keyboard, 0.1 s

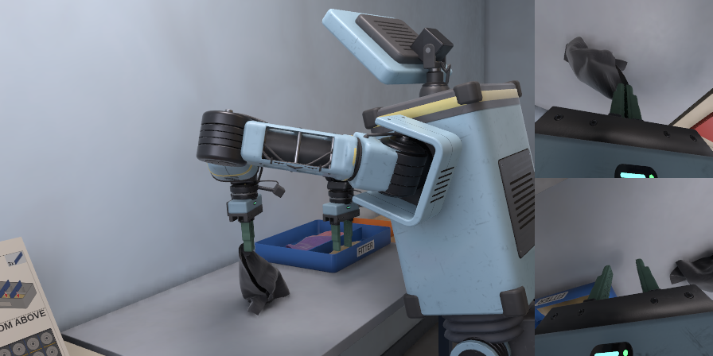R 189 413 1546, 0 100 -1, -68 -1 -73, 42. L -62 358 1368, 3 100 0, -32 1 -95, 2. Base. Camera 534, -1 14 99, 100 5 0

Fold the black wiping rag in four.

R> a6 f1 s2 L> a9 f12 s13 e2 x2
